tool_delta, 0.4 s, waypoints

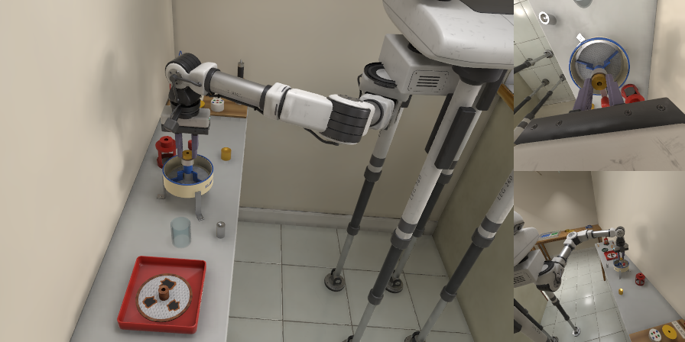R -131 636 843, 0 100 0, -100 0 2, 25. Camera 801, 5 63 78, 100 -7 0

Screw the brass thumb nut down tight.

R500499500500500606491
